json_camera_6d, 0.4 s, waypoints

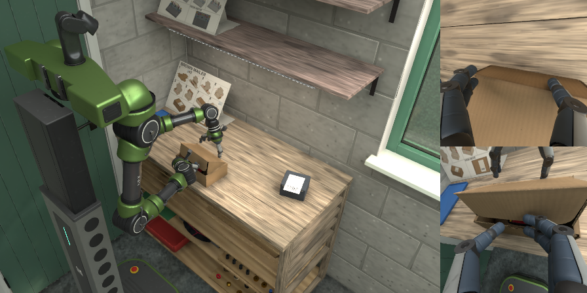R -145 82 1991, 27 -3 96, 86 46 -23, 30, tips 0 -24 145, 12 24 146, -12 23 146. L -47 11 2110, -18 58 79, 64 68 -35, 119, tips 0 68 146, 12 -68 147, -12 -68 147. Camera 2274, 0 -78 -62
{"right": {"position": [-0.145, 0.082, 1.991], "rotation": [0.433, -0.889, -0.147, 0.860, 0.456, -0.228], "gripper": 0.030, "thumb": [0.000, -0.024, 0.145], "index": [0.012, 0.024, 0.146], "middle": [-0.012, 0.023, 0.146]}, "left": {"position": [-0.047, 0.011, 2.110], "rotation": [0.746, -0.448, 0.493, 0.643, 0.680, -0.354], "gripper": 0.119, "thumb": [0.000, 0.068, 0.146], "index": [0.012, -0.068, 0.147], "middle": [-0.012, -0.068, 0.147]}}

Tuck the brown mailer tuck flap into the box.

{"right": {"position": [-0.148, 0.094, 1.995], "rotation": [0.579, -0.807, 0.115, 0.806, 0.546, -0.229], "gripper": 0.032, "thumb": [0.000, -0.023, 0.145], "index": [0.012, 0.029, 0.148], "middle": [-0.012, 0.023, 0.146]}, "left": {"position": [-0.052, 0.012, 2.093], "rotation": [0.587, -0.525, 0.616, 0.728, 0.676, -0.117], "gripper": 0.121, "thumb": [0.000, 0.070, 0.146], "index": [0.012, -0.068, 0.147], "middle": [-0.012, -0.068, 0.146]}}
